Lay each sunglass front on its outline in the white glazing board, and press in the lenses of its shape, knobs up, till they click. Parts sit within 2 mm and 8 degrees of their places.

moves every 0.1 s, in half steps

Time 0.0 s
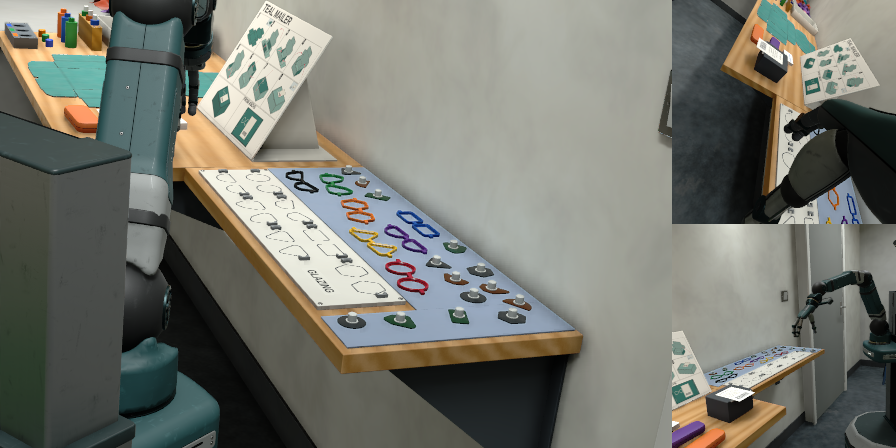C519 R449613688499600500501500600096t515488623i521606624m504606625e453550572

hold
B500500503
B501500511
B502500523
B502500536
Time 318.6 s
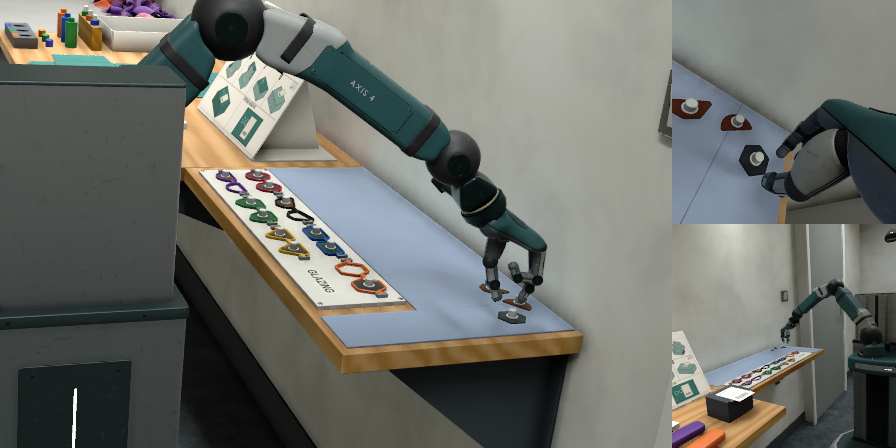C519 R580651630503600501599496514012t515527625i515566626m506543574e472560610

R518510525
R515518521501496498500
R511522513
R503522507
R500520504
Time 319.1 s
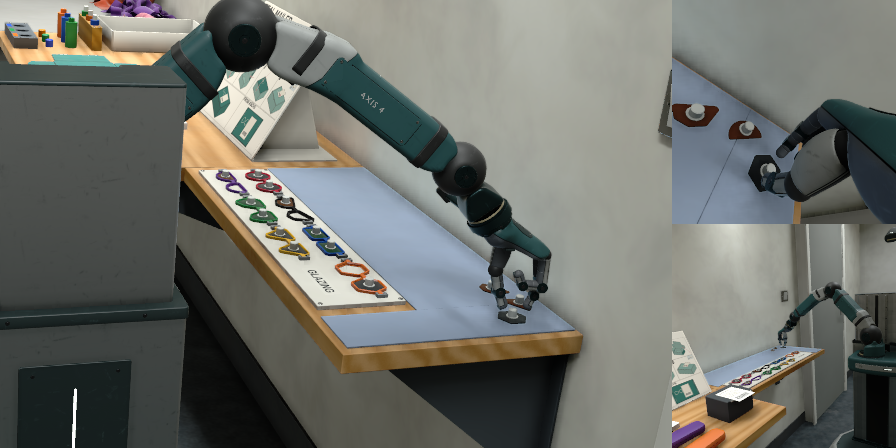C519 R583656634504600501599496516012t515527625i515566626m506543574e475563612

R499516502500500500500
R500510500
hold
hold
Rt500505500i500494500
hold
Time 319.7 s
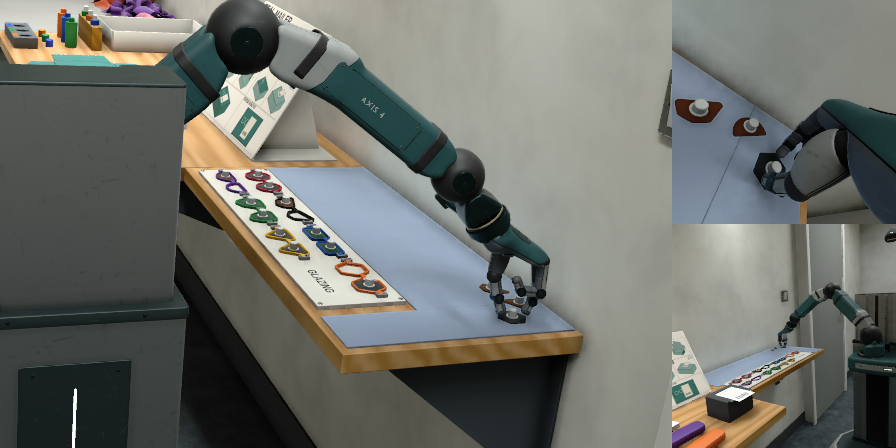C519 R583657634504600501599496516011t515528625i515565626m506543574e476564612

Rt499505500i500494500
Rt500505500i501494500
Rt500505500i501494500
Rt500503500
Rt500504499i500495498
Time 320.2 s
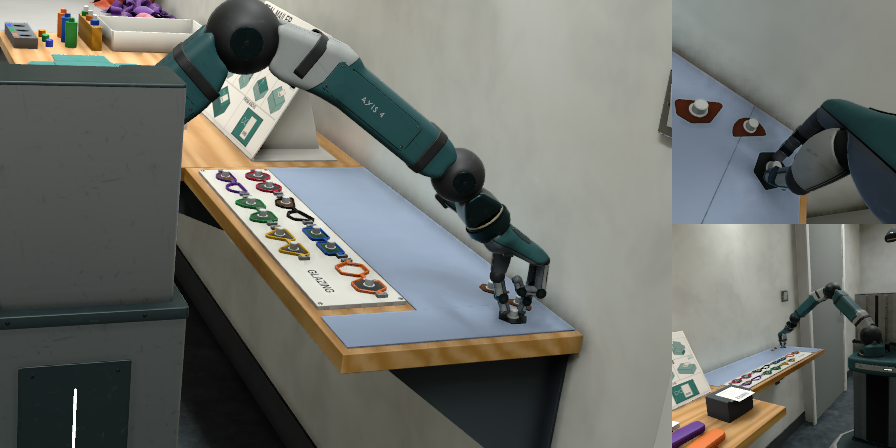C519 R583657634504600501599496516002t515533625i516558627m506543574e476564612

Rt500507497i501492496m500500497
Rt501508497i501492497
R500492500t501510497i502491497m500500497
R500482500i501491498m500500497
R496470502m500500497
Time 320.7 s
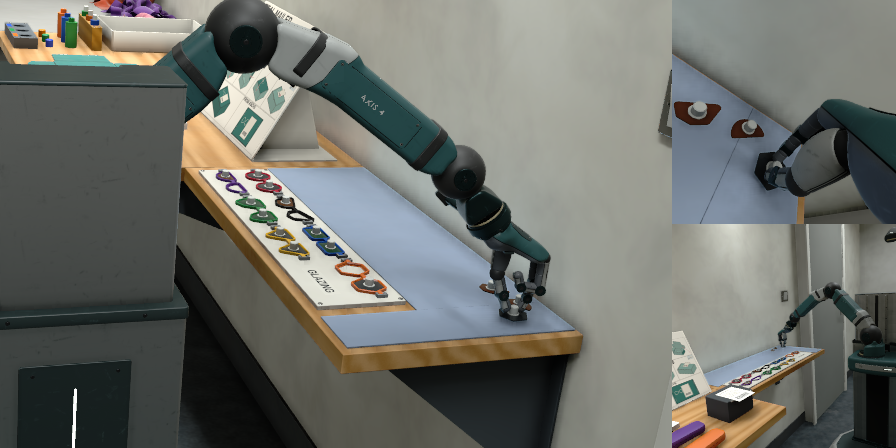C519 R583656634504600501599496516001t515534624i516557626m506543570e476564612

R491464507500498500500
R478470517500496500500m500500497
R463482531500494500500
R446492547500490500500
R432496560500486500500m500500497
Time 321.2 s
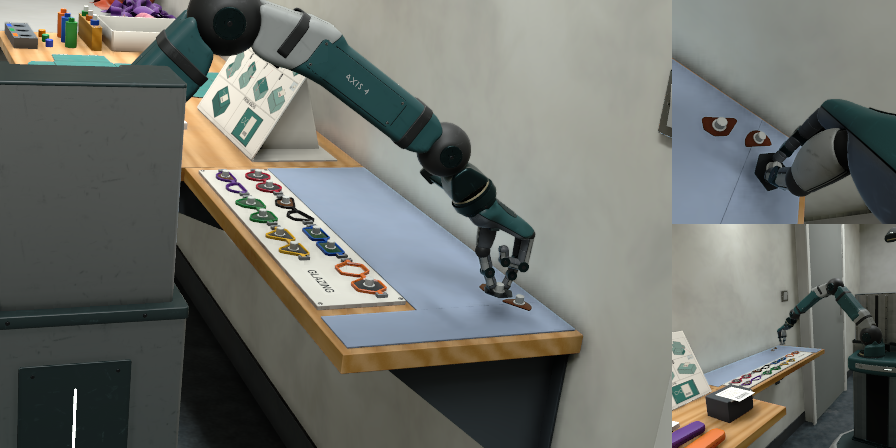C519 R575650640504600501598496521001t515534624i516557626m506544567e469558613

R423498566500486500500
R420500568499484502500
R419500570499484502500m500501499
R420500571500484500500
R420500571500482500500
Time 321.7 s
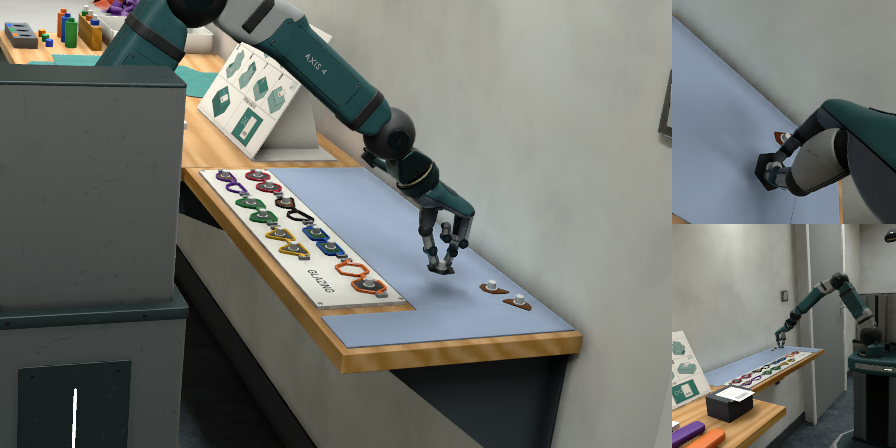C519 R555649658505600501593495535002t515534624i516557626m507544564e457551617

R419500570499482502500
R418500572501482503500
R418500572502480501500
R419500573500480500500
R419498573500478500500
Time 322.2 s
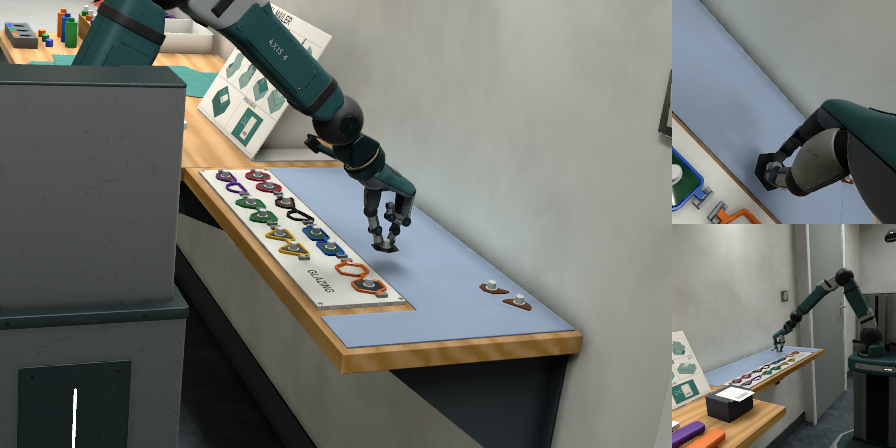C519 R534649675504600502586495551002t515534624i516557626m507545564e447547619

R418498572500478500500
R419500570502480501500
R427500564501482503500
R439500555499484502500
R456500539500488500500
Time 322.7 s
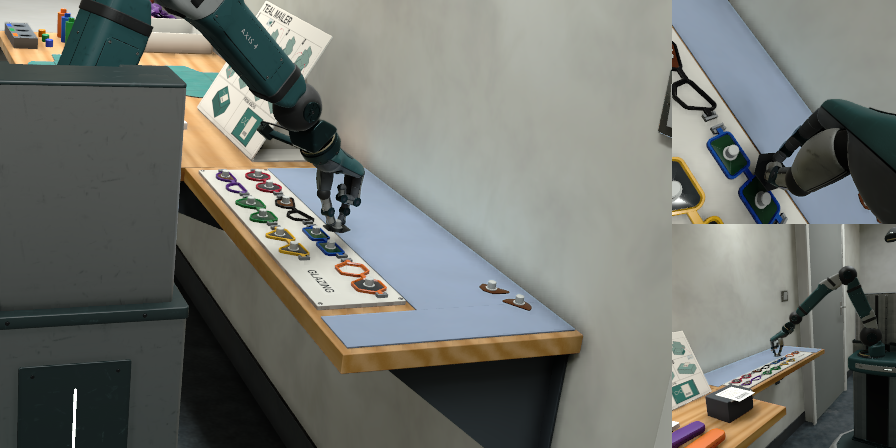C519 R515649692503600503575496566002t515534624i516557626m507545564e440546621

R470500526500492500500
R485500514
hold
hold
hold
R500500500 B499500501
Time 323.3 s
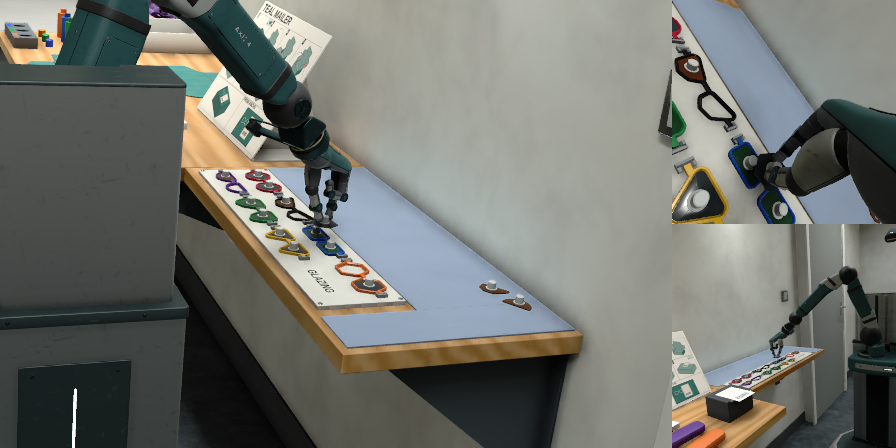C519 R511649695503600503573496569002t515534624i516557626m507545564e439546622

Rt502509498 B491500501
B480500500
B474500500
B480500500
hold
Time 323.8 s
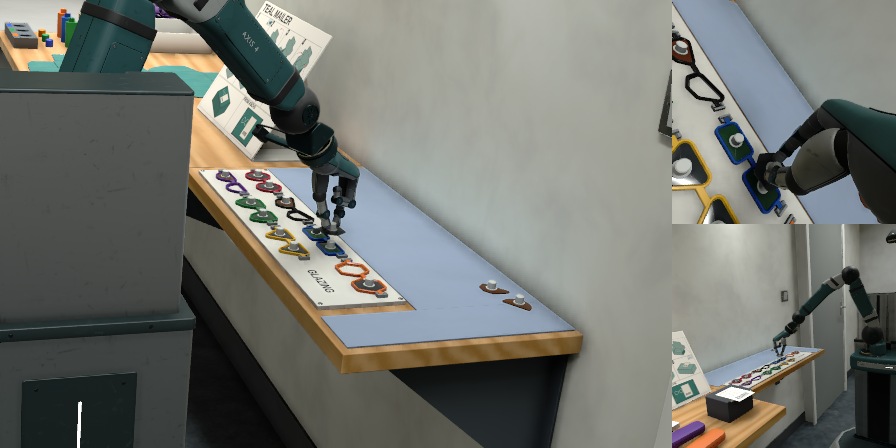C519 R514649687503600503573496569002t515534625i516557626m507545564e442546614

hold
hold
hold
hold
hold
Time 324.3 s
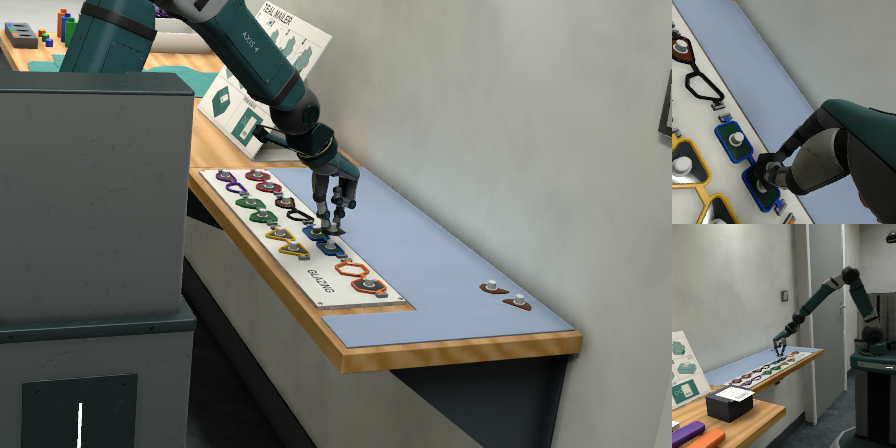C519 R514649687503600503573496569002t515534625i516557626m507545564e442546614

R504500489
R509500473499502497500
R518498450498504496500
R528498430497506493500
R531500421495508492500
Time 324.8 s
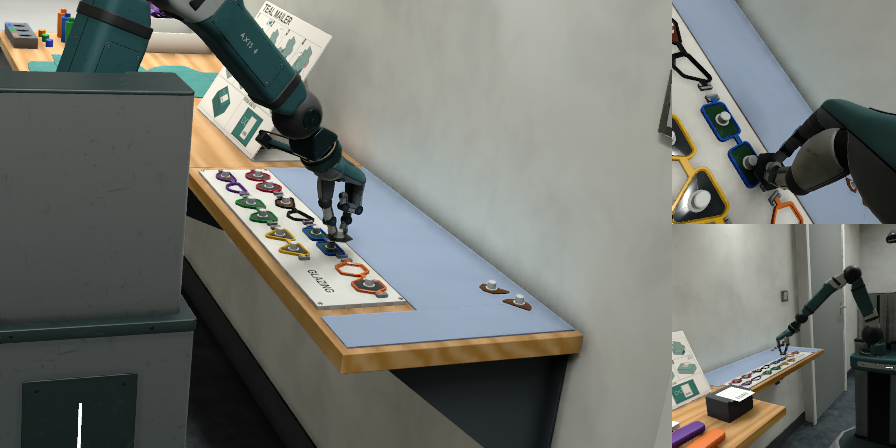C519 R518649677506600501575495566002t515534625i516557626m507545564e441545610

R530500422494508494500
R522500439496506495500
R517500459498504496500
R510500480
R504500493498500499500
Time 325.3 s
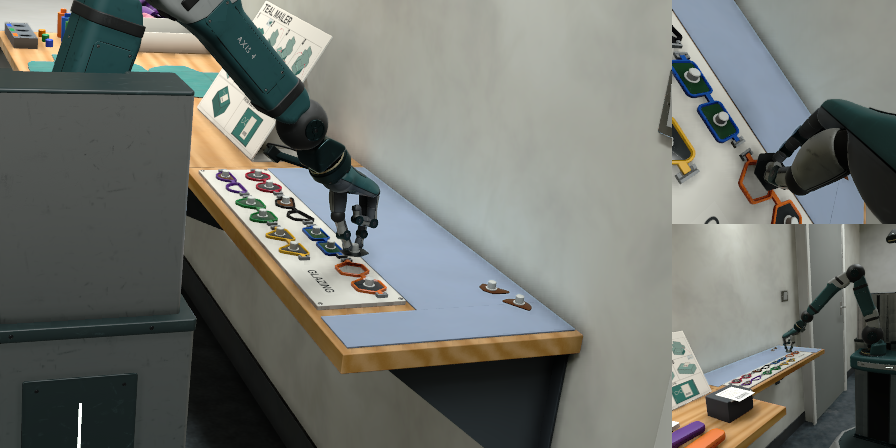C519 R523649664510599498577493563002t515534625i516557626m507545564e440544606

R502500497
hold
hold
hold
R499504497
R498510496
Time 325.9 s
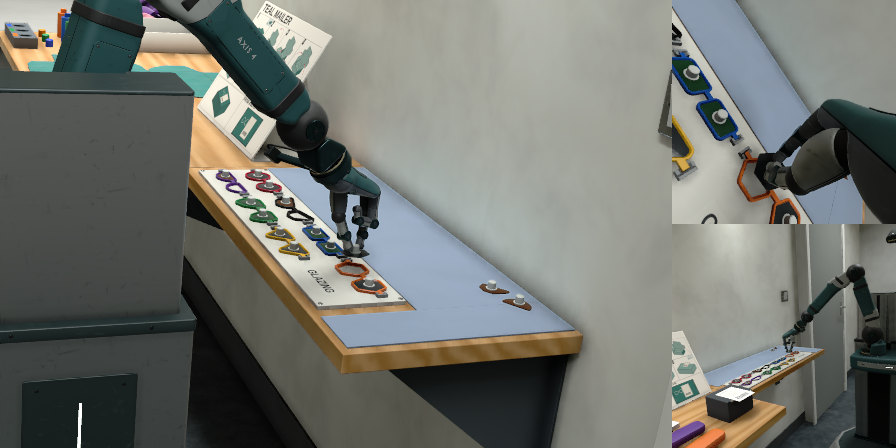C519 R523650663511599497577493563002t515534625i516557626m507545564e440544606

R498518496
R498524499
R498522499
R498518499
R500510500
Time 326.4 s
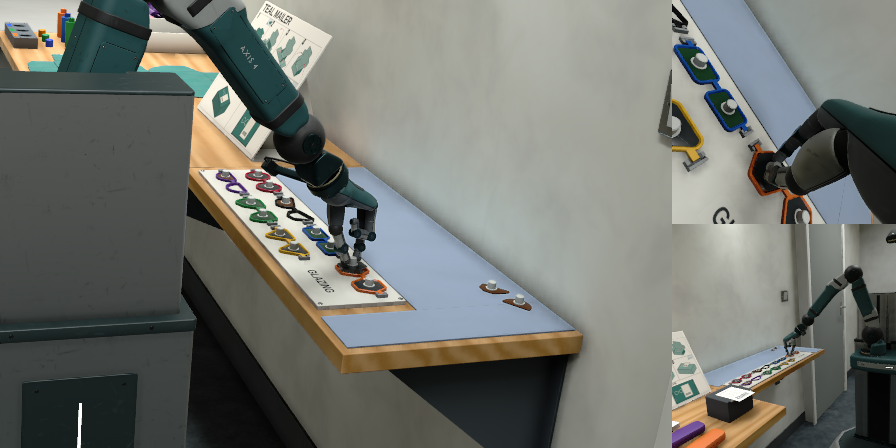C519 R522655663511599497577493563002t515534625i516557626m507545564e442544608

R500506500t501507498i501493498
R500502500t500502499i500498499
Rt500499500i500501500
Rt500497500i499503500
Rt500495500i499505500
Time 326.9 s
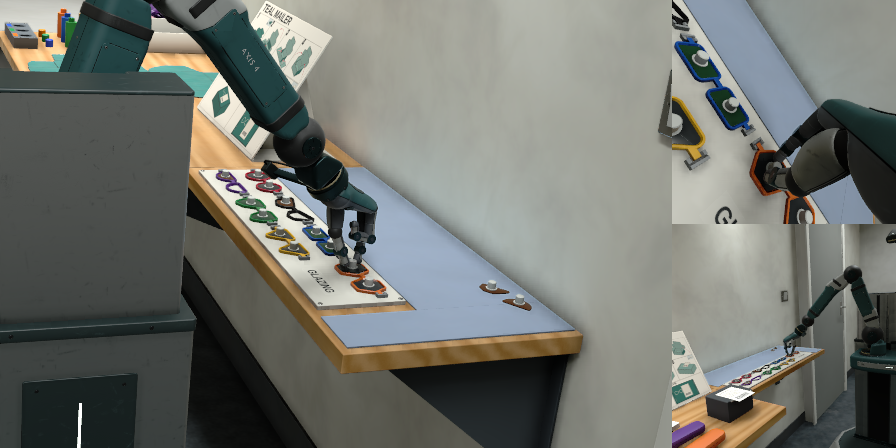C519 R522655663511599497577493563005t515532625i516559626m507545564e443545608

Rt500492500i499510499m500501503
Rt500496500i499507499m500501504
Rt500499500m500500505
R500498500i500501500
R500492500i500499500m500497505
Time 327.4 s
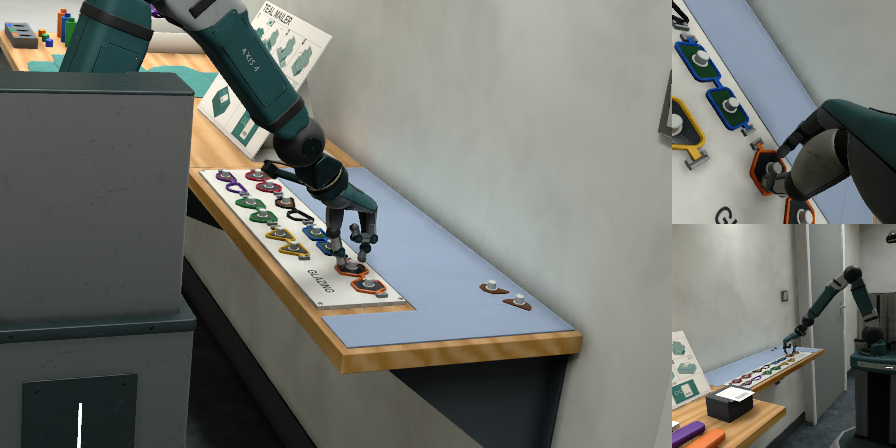C519 R522655663511599497577493563014t515527625i515567625m507545569e443545608

R502486501m500498504
R505482503m500499504
R511482504
R518488509
R522496511
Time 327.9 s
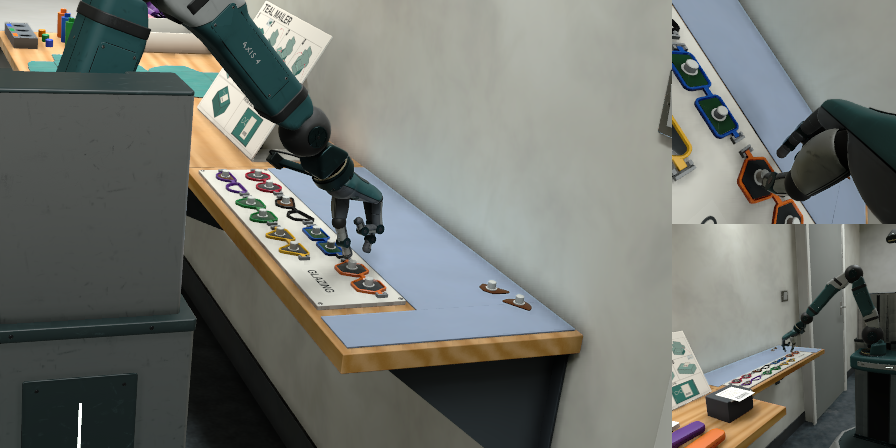C519 R525651664511599497577493563012t515527625i515566625m507543573e442544608

R515504509
R507504504
R502508501
R500514500
R500518500
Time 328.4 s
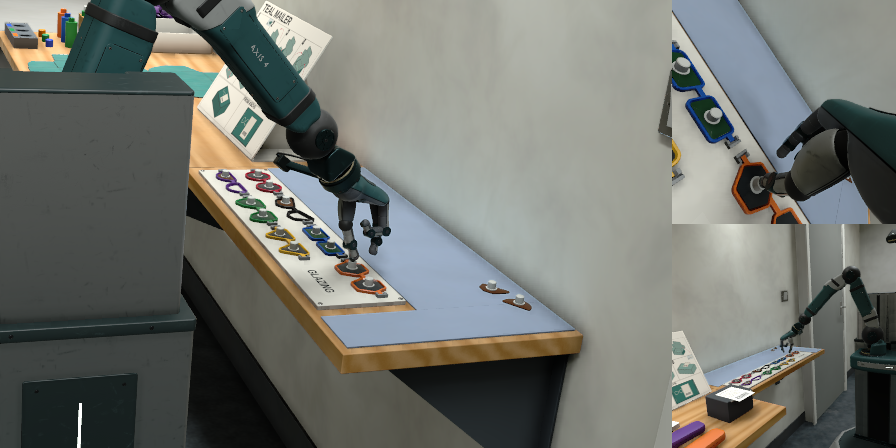C519 R527653665511599497577493563012t515528625i515566625m507543574e445545609

R500524500
R502526501
R503526499t501499500
R501526498500500500500
R500526500t501500500
Rt501499501
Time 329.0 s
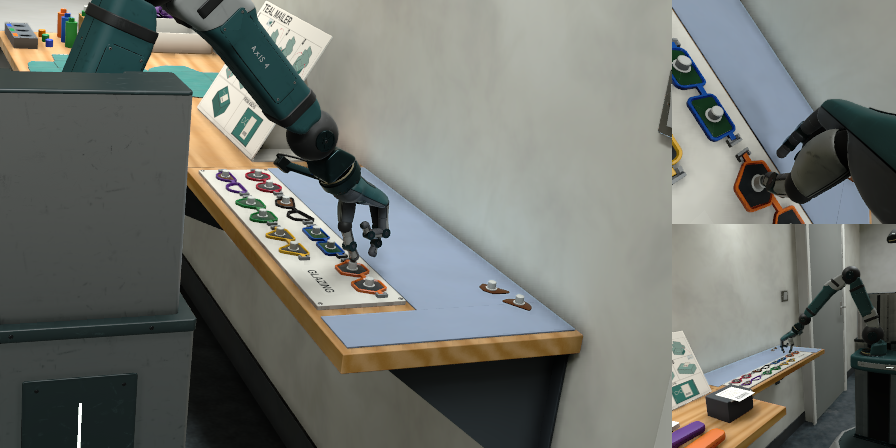C519 R527653665510599497578494563011t514529623i515566625m507543574e445546610

hold
R502524501
R502520501t502499502
R502514501
R500504500t502499502
R502496501
R506486501501502498500t502498500
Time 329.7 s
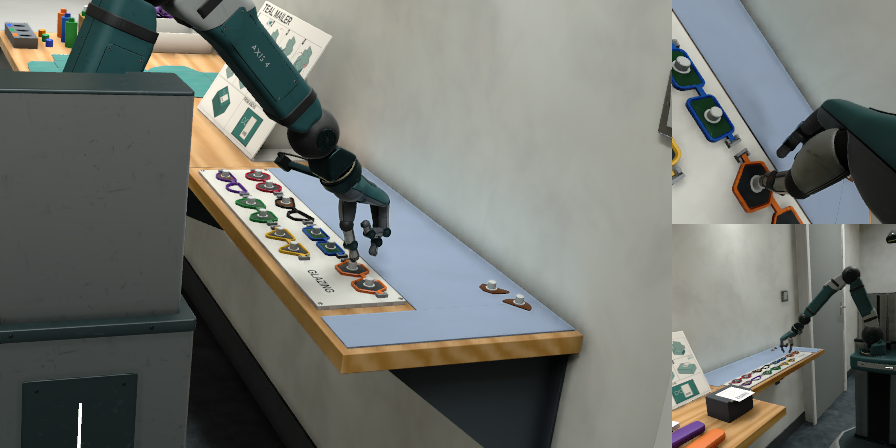C519 R527653665510599497578495563012t515528625i515566625m507543574e445545609

R516480505503502499500
R536486510502506501500t499500499
R558498516502508504500
R579502524502510504500
R594502526505512503500
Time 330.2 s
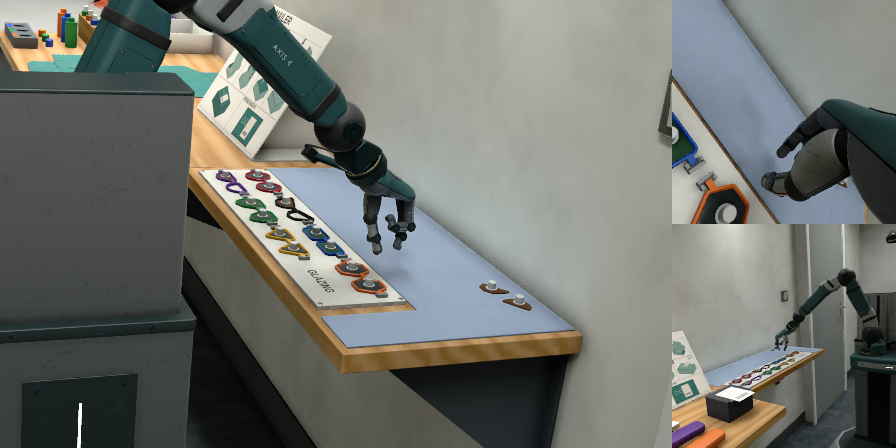C519 R539650669508600498581495558012t516527625i515566625m507543574e452548613

R602502528505514503500
R600500527505512503500
R591500524505510503500
R577500520503510502500
R555500514503506502500
